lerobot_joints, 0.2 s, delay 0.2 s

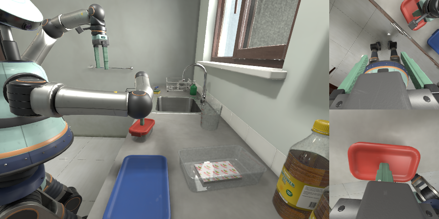R joints 83 42 -77 98 -93 100 -66, 453 -199 76, -2 -1 -100, -85 -52 2, 0. L joints 145 3 -105 72 -34 98 -114, 347 -25 351, 0 0 -100, 0 -100 0, 80. Torso joints 367. Camera 15 -791 404, 67 66 -33, 71 -71 3
{"right_j1.pos": 83.2, "right_j2.pos": 42.3, "right_j3.pos": -77.0, "right_j4.pos": 98.0, "right_j5.pos": -93.2, "right_j6.pos": 100.2, "right_j7.pos": -66.3, "right_grip.pos": 0, "left_j1.pos": 145.2, "left_j2.pos": 2.5, "left_j3.pos": -105.2, "left_j4.pos": 72.2, "left_j5.pos": -34.5, "left_j6.pos": 98.1, "left_j7.pos": -113.9, "left_grip.pos": 100, "t1.pos": 366.6}

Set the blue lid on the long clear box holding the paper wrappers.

{"right_j1.pos": 85.0, "right_j2.pos": 52.6, "right_j3.pos": -72.5, "right_j4.pos": 107.6, "right_j5.pos": -86.6, "right_j6.pos": 103.6, "right_j7.pos": -54.1, "right_grip.pos": 65, "left_j1.pos": 145.1, "left_j2.pos": 2.4, "left_j3.pos": -105.2, "left_j4.pos": 72.0, "left_j5.pos": -34.5, "left_j6.pos": 98.2, "left_j7.pos": -114.0, "left_grip.pos": 100, "t1.pos": 366.9}
